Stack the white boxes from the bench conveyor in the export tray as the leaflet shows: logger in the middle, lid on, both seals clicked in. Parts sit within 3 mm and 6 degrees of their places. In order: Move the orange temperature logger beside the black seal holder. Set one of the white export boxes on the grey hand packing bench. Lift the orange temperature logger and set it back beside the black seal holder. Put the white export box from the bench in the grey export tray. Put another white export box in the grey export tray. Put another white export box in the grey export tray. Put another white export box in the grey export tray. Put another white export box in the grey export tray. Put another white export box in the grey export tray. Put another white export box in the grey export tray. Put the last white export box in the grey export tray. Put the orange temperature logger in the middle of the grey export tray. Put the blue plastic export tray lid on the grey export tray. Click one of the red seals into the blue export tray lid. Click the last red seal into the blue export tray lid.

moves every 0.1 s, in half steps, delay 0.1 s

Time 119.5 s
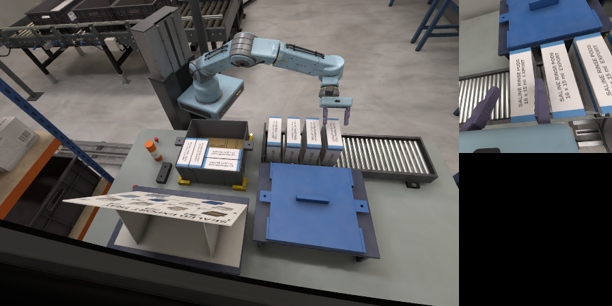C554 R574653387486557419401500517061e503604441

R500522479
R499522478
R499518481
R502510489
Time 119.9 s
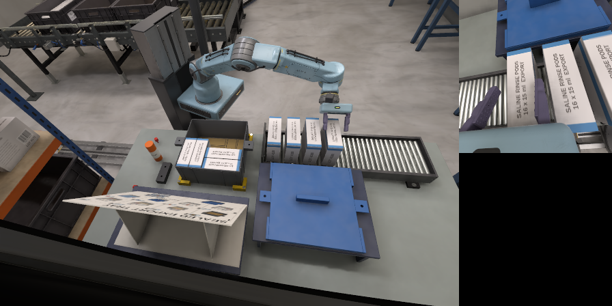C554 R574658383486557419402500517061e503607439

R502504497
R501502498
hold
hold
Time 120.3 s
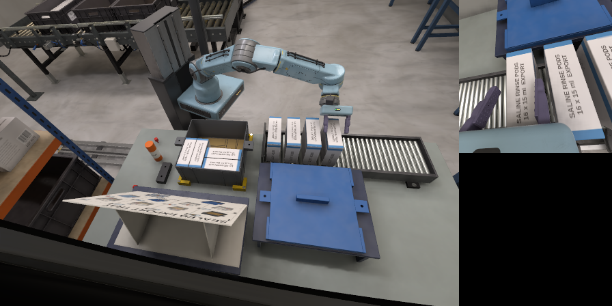C554 R574659382486557419401500517061e504608438

hold
R500500500501500498460
R500500500501500498460
R500500500500500500460
R500500500500500500460
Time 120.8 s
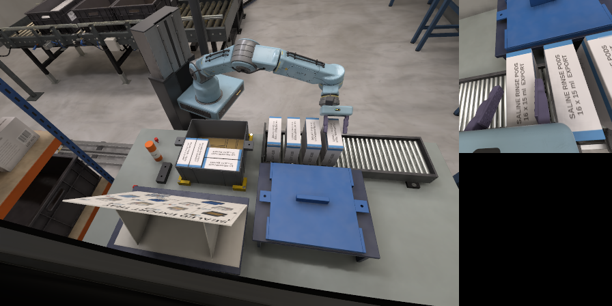C554 R574659382486557419402500517050e503608438

R500500500500500500490
R499500502500500500490
R500492500500500500490
R502476501
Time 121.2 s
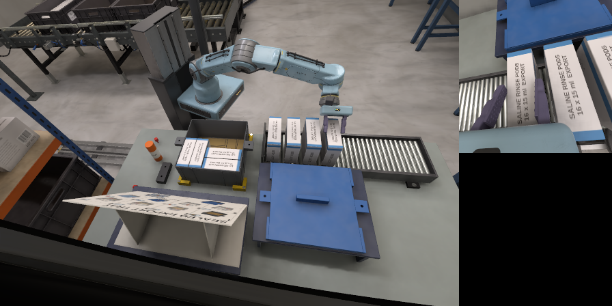C554 R574659382486557419402500517048e503608438

R500452500e495482509
R497428501498502499500e493476512
R493410500e493468517
R491398504500504500500
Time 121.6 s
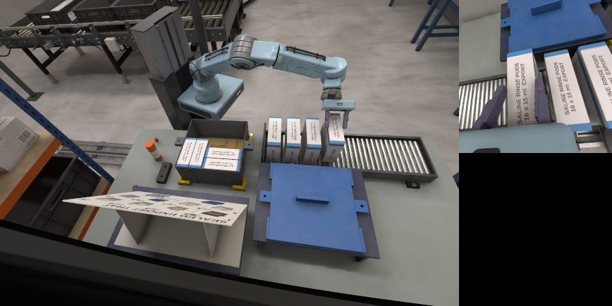C554 R574650382485557419402500518048e503605440

R484400504500506500500
R475416507498510499500
R458442513498516499500
R435466520498524499500e470464512
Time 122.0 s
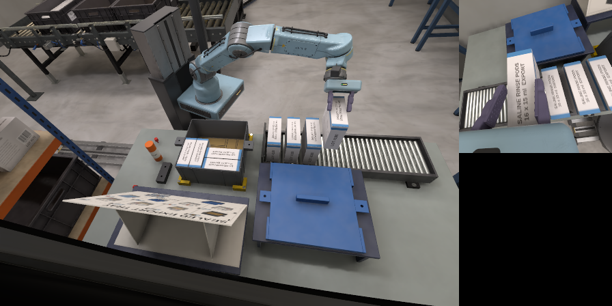C554 R570630383482558420403500522048e501597446

R414486524500532500500e461462507
R401496528500538500500e456460512
R396498532500540500500e456458516
R396500532500540500500e454462515
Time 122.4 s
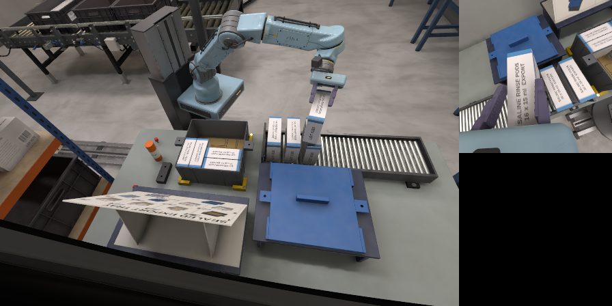C554 R553625388465558426410500543048e493588449

R395500534500540500500e454464515
R396500532499538502500e456466516
R395498534497540501500e455466518
R398498533498540499500e455470518
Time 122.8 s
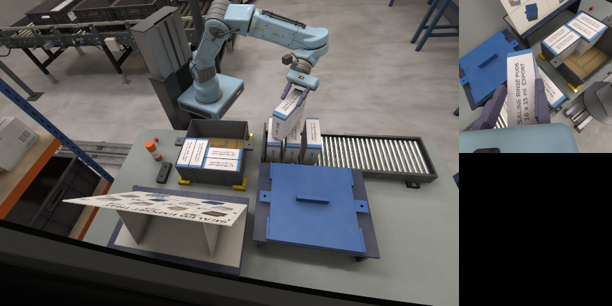C554 R530625395445557439426500567048e483580452

R397500535500540500500e452470519
R397500535500540500500e452472519
R399502534500540500500e452476519
R397508535500540500500e453478517
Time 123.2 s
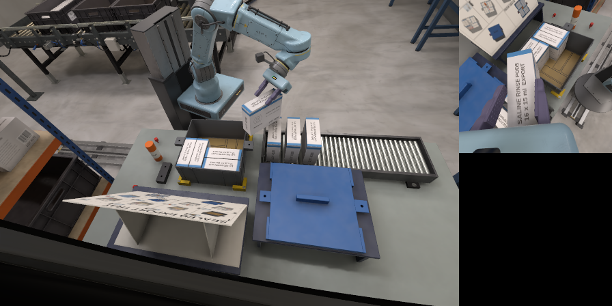C554 R508625402430557458448500586048e472574456

R397516535500540500500e453480514
R398522536498540499500e454484512
R401526535499538502500e455488511
R403526536499538502500e455488511
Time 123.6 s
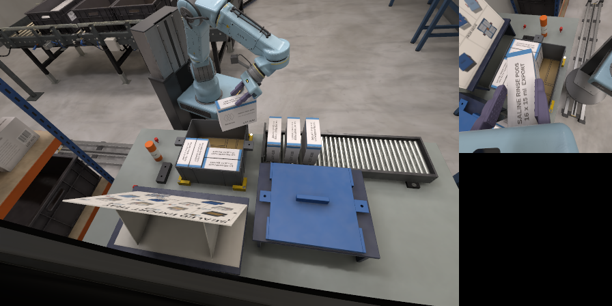C554 R486629410421558480476500597048e462569460

R409526533500536500500
R418522529500532500500
R435518525500526500500
R450514519500520500500
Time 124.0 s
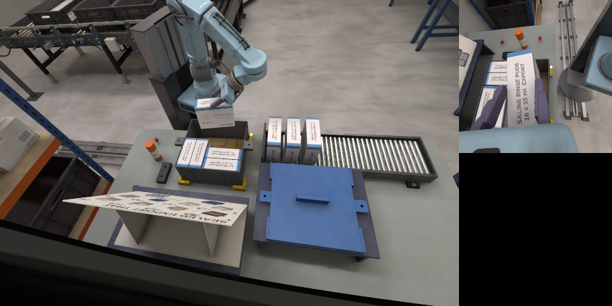C554 R468634416418557499499500600048e453567462

R464510514498516499500
R474508508497512501500
R483504506499508502500
R488502505
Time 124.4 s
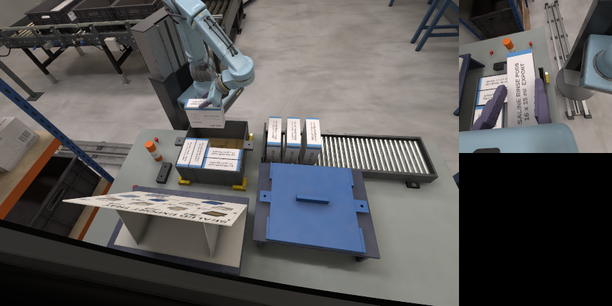C554 R457637420419558512515500599048e449566463

R494500503500502500500
hold
hold
hold
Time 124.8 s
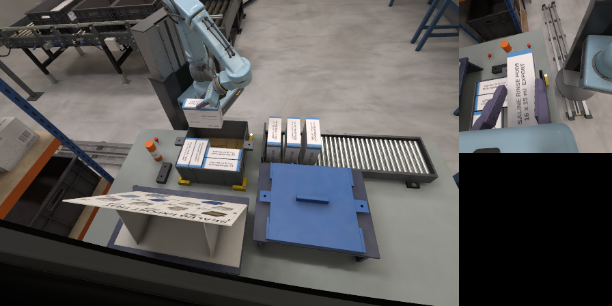C554 R456637420419558514517500599048e449566464

R500504500
R500510500501500498500e492504491
R500520500
R499534497503500499500
R501550494505500499500
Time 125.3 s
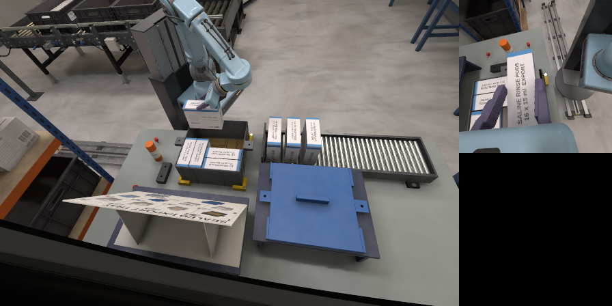C554 R455640420420558514517500599048e448567462

R500566493508500498500
R497574494508500498500e490540434
R497576494507500500500
R495570497507500500500
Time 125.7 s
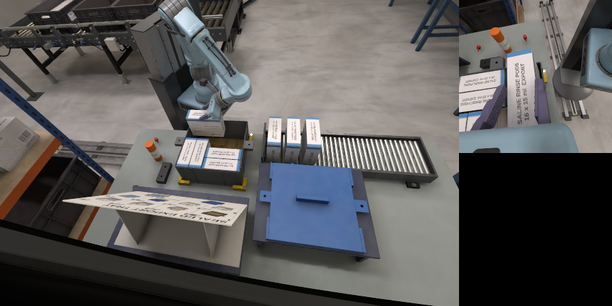C554 R455653419420558517517494598048e446573450

R496558500505500499500
R497538501
R499528502
R499518502
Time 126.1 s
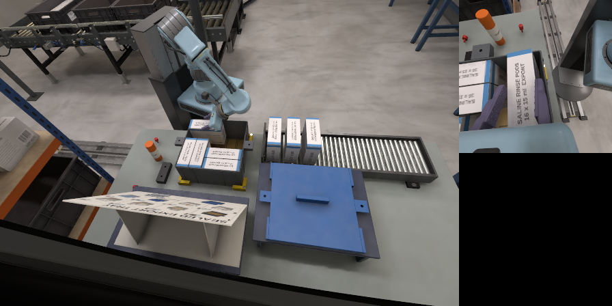C554 R454666418421558520517490598048e445580440

R500510500
hold
hold
hold
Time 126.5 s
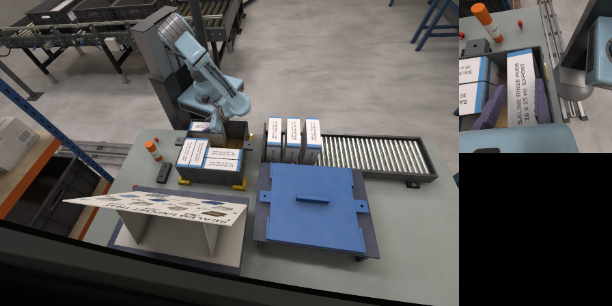C554 R454669418421558520517490598048e445582438

R500500500502500501513
hold
R500500500500500500500
hold
R500496500
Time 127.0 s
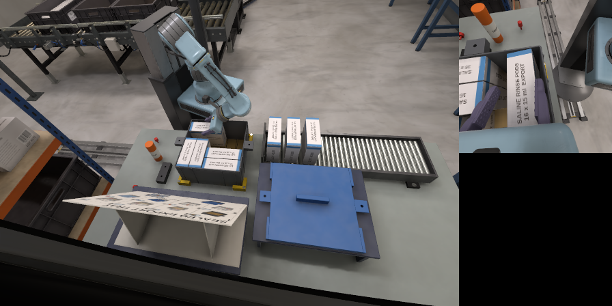C554 R454669418421558520517489598061e446582438

R500484500e494492510
R503472499500498500500e496484519
R519468495500490500500e511484520
R539470488498482499500
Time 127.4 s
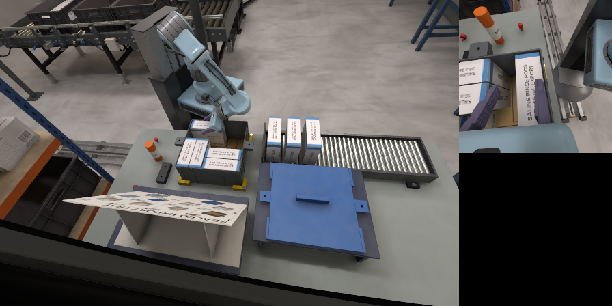C554 R454666418421558519516489598061e445580440

R557478482498474499500
R569482477497468501500
R576486477497466501500
R577486475498464499500e544504500
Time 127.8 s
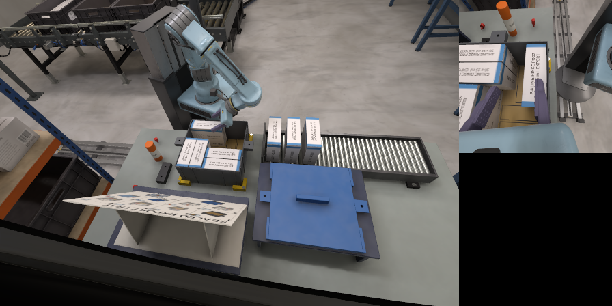C554 R466661415419558504498491600061e453579443

R580486474498464499500e542506499
R577488475498464499500e542504503
R581488475497462498500e543504506
R581488475497464498500e538506506
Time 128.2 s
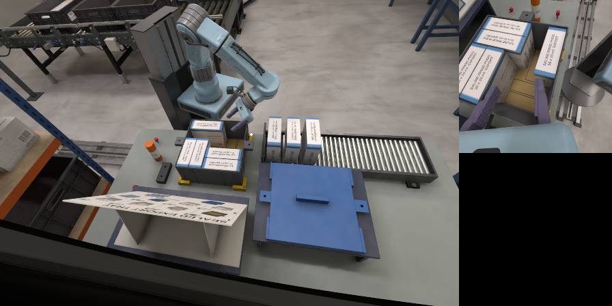C554 R483658410421558481471492595061e463579444

R580488474498464499500e536506505
R581488475498464499500e536506505
R583488476497464498500e533508503
R581494475498464496500
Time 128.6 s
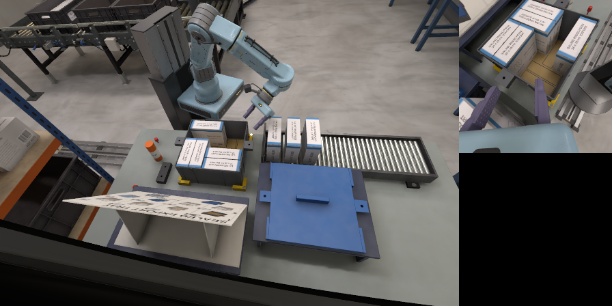C554 R501655404430559459446494584061e471581445

R580498477499464497500
R583500476498462499500
R585500477498462499500e527516493
R585502477499462497500e522520490
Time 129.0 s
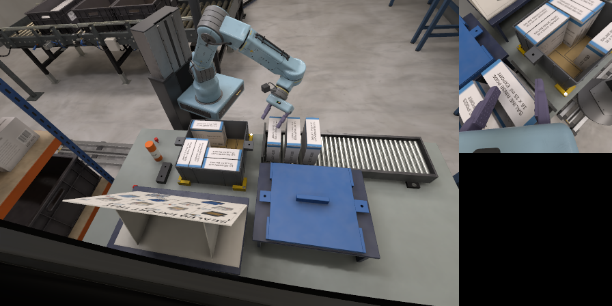C554 R517654400442559443428496569061e478583445

R585504477500462496500e522520490
R582502478498464496500e521518491
R578500481499466497500e519518490
R576502481499468497500e516520488
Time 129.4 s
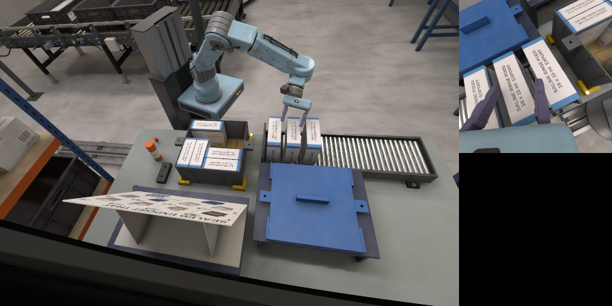C554 R538654395464559428410498543061e484588443

R565502484499472497500
R551502488499478497500
R536500491499484497500
R526500492501488498500
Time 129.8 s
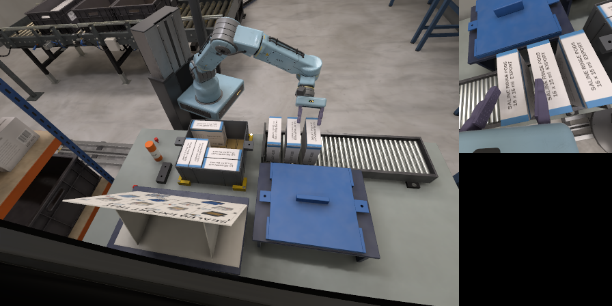C554 R552654392480559422403499524061e488591441

R516500496501490498500
R511500497
R505500499500498500500
hold
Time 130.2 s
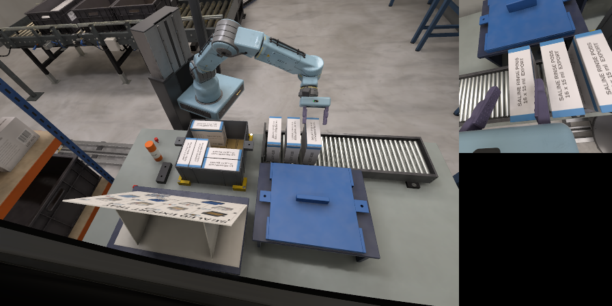C554 R556654390486559421401500517061e488592441

hold
hold
R499506495
R496512486
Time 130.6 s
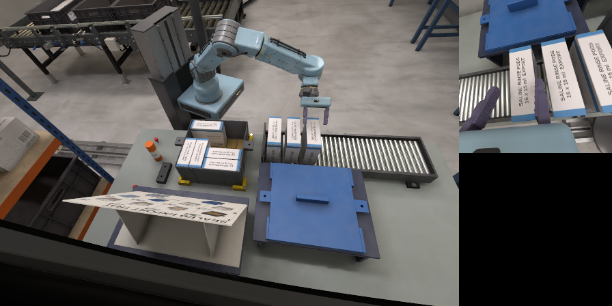C554 R556654390486559421401500517061e488592441

R496518479
R497518477
R501514482
R503510488
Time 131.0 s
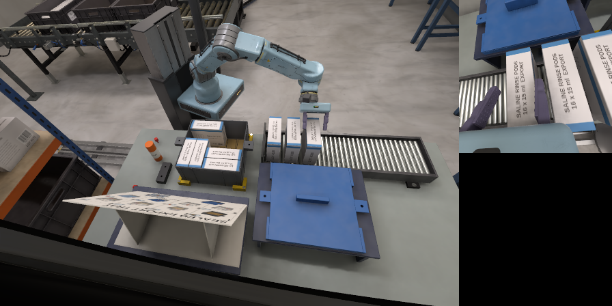C554 R556658386486559421401500517061e489595439

Re499510490
hold
hold
hold
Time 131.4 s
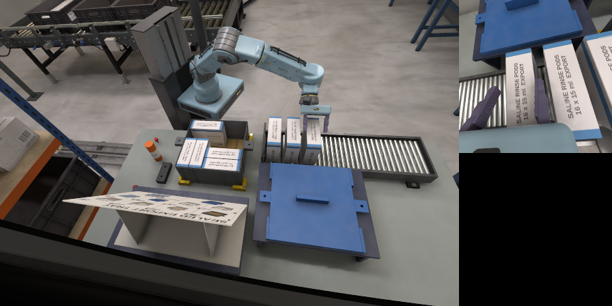C554 R556659385486559421401500517061e489597437

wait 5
R501500498500500500460
R501500498500500500460
R500500500500500500460
R500500500500500500460
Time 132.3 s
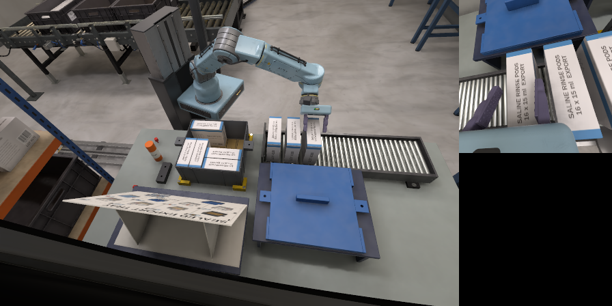C554 R556658385486559421401500517057e489597437

R502500501500500500490
R502500501500500500490
R499490502500500500490
R499474502
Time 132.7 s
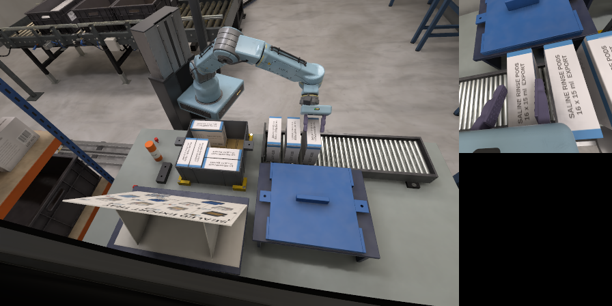C554 R556658385486559421401500517048e489597437

R498450499
R498428499498502499500
R495410501498504499500e486466524
R492400502498504499500e484466528
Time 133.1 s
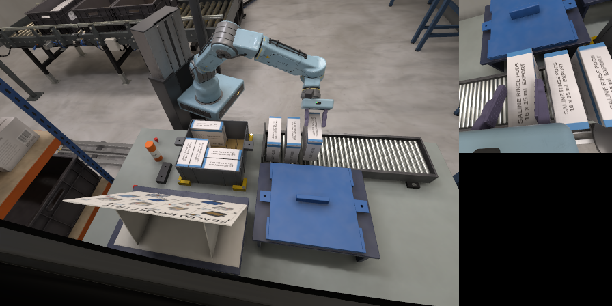C554 R556649385486559421402500518048e487592441

R483404502498508499500e485466530
R475420507500512500500
R460442509500518500500
R438470511498526499500
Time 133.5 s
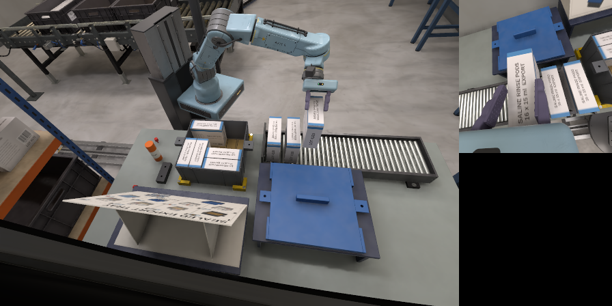C554 R552629386481559422403500523048e484585447

R423490513498532499500
R417496516500536500500e474478513
R412498521500538500500e472480512
R410500520500540500500e473480514
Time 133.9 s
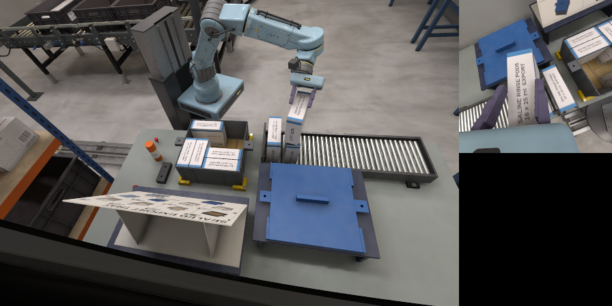C554 R537625389465559428410500544048e479579451

R410500520500540500500e474480517
R412498521498538499500e473480514
R412498521498538499500e471482513
R412500521500540500500e473484514
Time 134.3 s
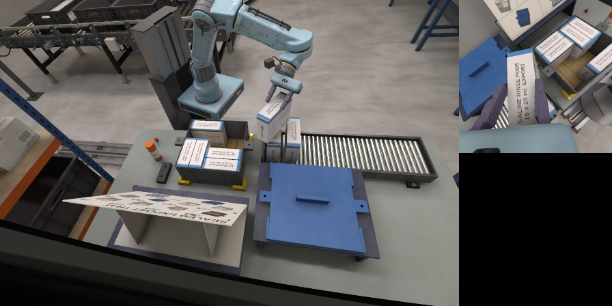C554 R517625393445560441427500568048e473575454

R412502521500540500500e472486512
R413504523499538502500e471486511
R413510523500538500500
R414516522500540500500
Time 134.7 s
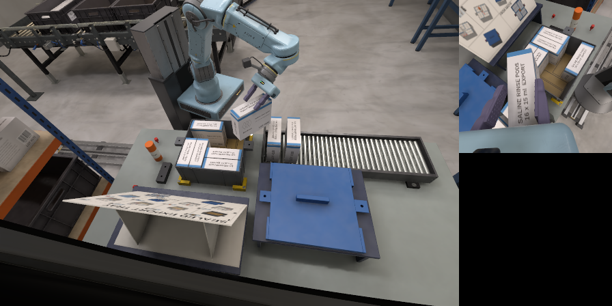C554 R498626397431559459449500586048e466571457

R414520522500540500500
R415522523499538502500
R415522523499538502500e467496497
R418522522500538500500e464498495
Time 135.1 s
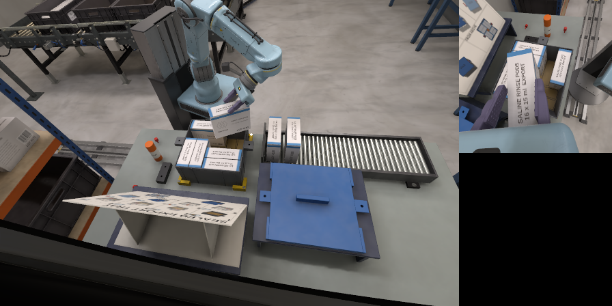C554 R479630402422559481476500597048e460569459

R423522520498536499500e467498497
R435518520498530499500e473498498
R448514514500524500500
R460510509500518500500
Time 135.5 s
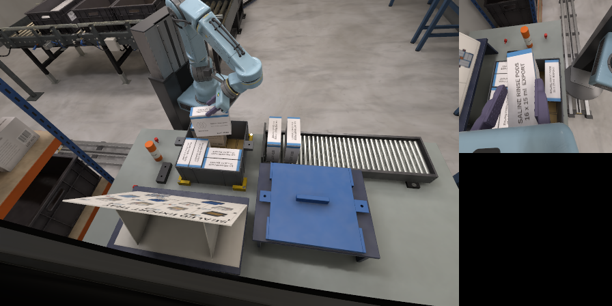C554 R463635407420560502503500600048e453569458

R473506507499514502500
R478504506499510502500
R485504505500506500500
R491502504500504500500
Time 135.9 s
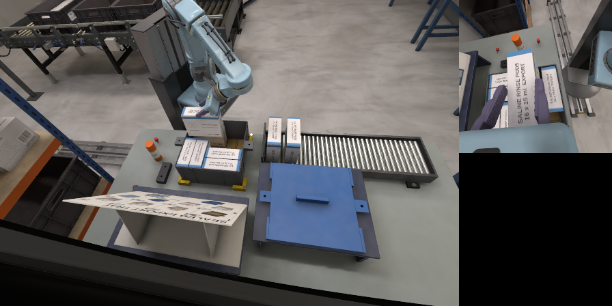C554 R456637408420559511514500599048e450569458

R496500502
hold
R500498500
hold
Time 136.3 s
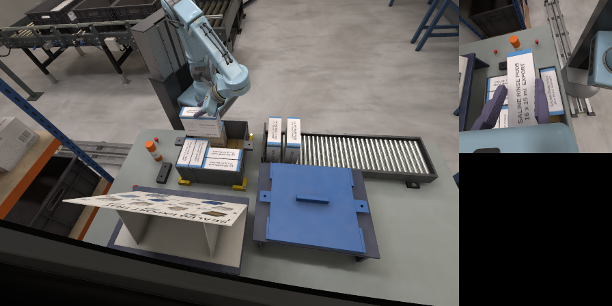C554 R454638409421560513516500599048e449569458

hold
R497502501500502500500
R496508500
R497518501
R500530500
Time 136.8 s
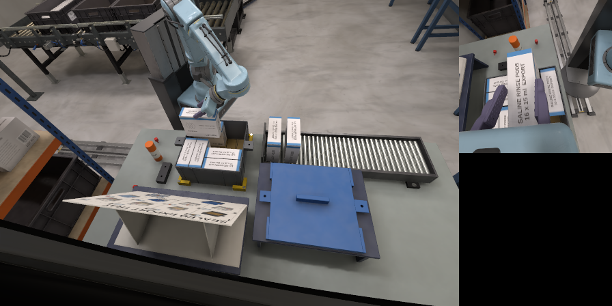C554 R454638409421560514517500599048e449569457

R500550500
R500564500e489524459
R499574502
R497576501499500497500
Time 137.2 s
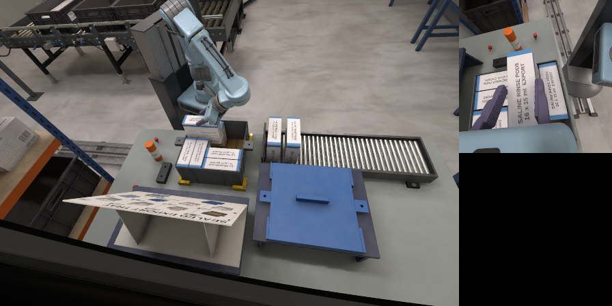C554 R454651409421559514517500599048e448573451

R496570502
R497558501
R497540501
R500526500e493518480
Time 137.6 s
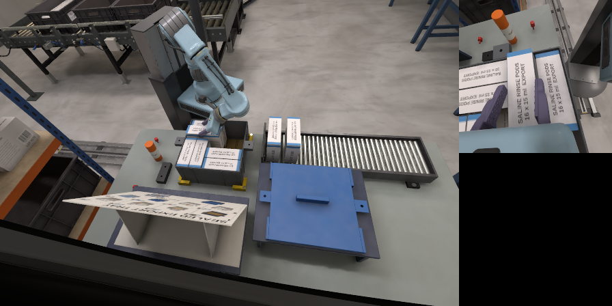C554 R453665409421560514517500599048e447579442

R499516502
R499510502
R500504500
hold
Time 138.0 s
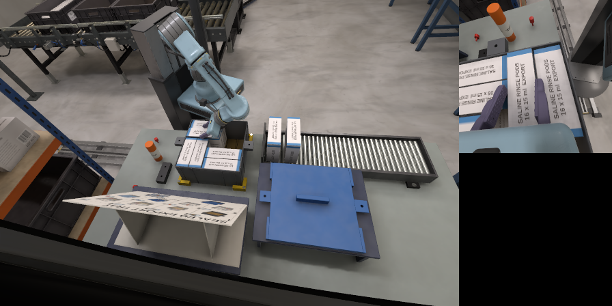C554 R453669409422560514517500599048e446582439

hold
hold
R500500500500500500513
hold
hold
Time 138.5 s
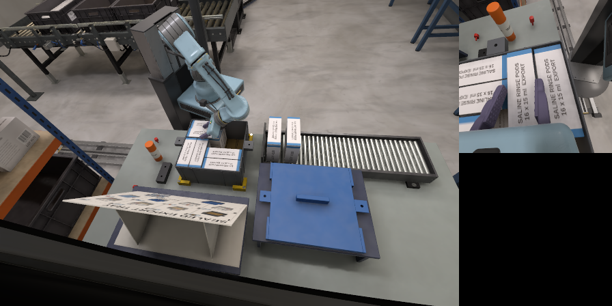C554 R453669409422561514517500599049e446582438

hold
R502492501
R504478500500498500500
R518472497500490500500
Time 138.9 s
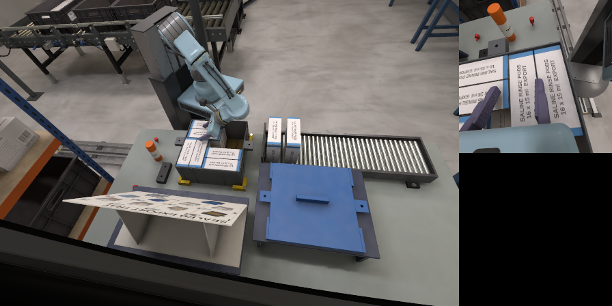C554 R453668409422560514517500599061e446582439

R536478491500480500500
R551484488500472500500
R562486485500464500500
R569486485500462500500e533496507
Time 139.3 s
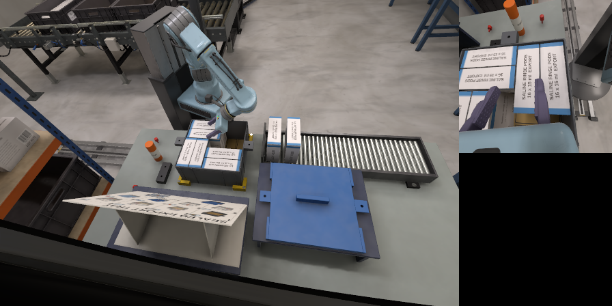C554 R461663407420560500500500600061e451579442

R572486484500462500500e531498506
R569486485500462500500e532498509
R571486486498462499500e531496511
R571486486500462500500e529498510
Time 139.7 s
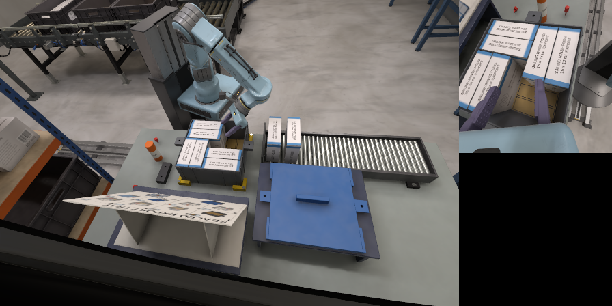C554 R475660404423560480475500597061e458578444

R572486484500462500500e526498508
R572486484501462498500
R571488486501462498500
R573488487500460500500
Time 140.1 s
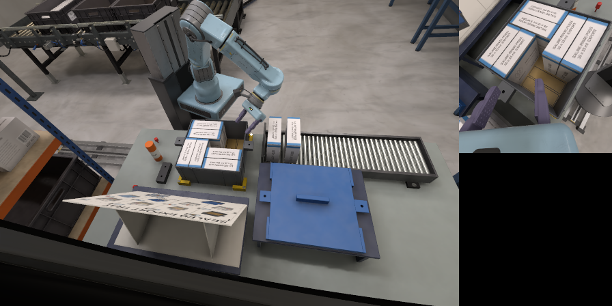C554 R493656401433561457445500584061e464578446

R574490488498460499500
R573492487501462498500e514506499
R575496486501462498500e513508494
R575498486501462498500e516508493
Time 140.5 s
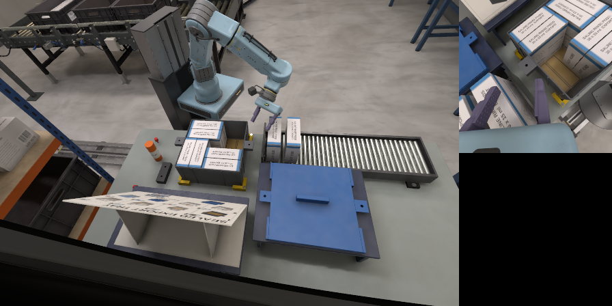C554 R507654398447561441426500567061e469578447

R576498489500462500500e515508495
R572500488500462500500e513510494
R570500487501462498500e511510493
R565498491501466498500e509508492
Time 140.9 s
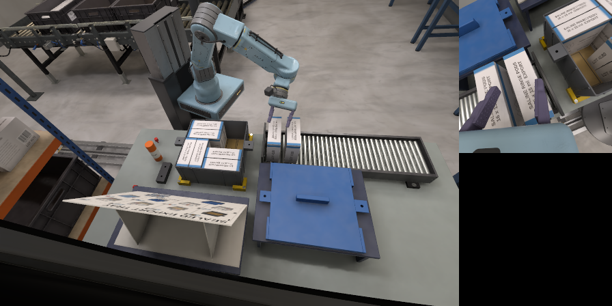C554 R525654395468561428408499540061e472580446

R555500493500472500500e507508492
R541500494498478499500
R530500496499484497500
R520498498501490498500
